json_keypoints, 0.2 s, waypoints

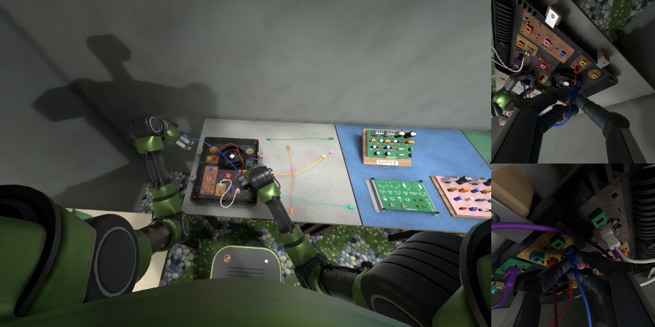R 476 50 50, 16 53 -83, -85 51 16, 0, tips 0 -10 147, 12 11 144, -12 -3 138. L 562 276 199, 18 -50 -85, 84 53 -14, 0, tips 0 10 146, 12 -11 144, -12 1 138. Base. Camera 102 6 802, 52 3 -85, 6 -100 0
{"right": {"points": [457.3, -13.9, 149.6, 484.9, 44.7, 48.1, 468.0, 54.9, 51.4], "thumb": [0.0, -10.0, 146.9], "index": [11.5, 10.9, 144.0], "middle": [-11.5, -2.8, 137.5]}, "left": {"points": [540.5, 335.9, 300.5, 569.9, 281.6, 197.2, 553.1, 271.0, 199.9], "thumb": [0.0, 9.9, 146.1], "index": [11.5, -10.9, 144.1], "middle": [-11.5, 1.4, 137.9]}, "base": [0.0, 0.0, 0.000]}

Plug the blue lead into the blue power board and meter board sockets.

{"right": {"points": [457.1, -14.0, 152.8, 490.5, 41.4, 50.3, 462.5, 58.2, 55.7], "thumb": [0.0, -26.0, 145.9], "index": [11.5, 22.9, 143.0], "middle": [-11.5, 18.2, 146.5]}, "left": {"points": [540.1, 335.4, 300.9, 569.5, 281.5, 197.3, 552.8, 270.9, 200.0], "thumb": [0.0, -9.8, 136.1], "index": [11.5, 11.2, 132.3], "middle": [-11.5, 4.9, 136.0]}, "base": [-0.4, -0.3, 0.000]}
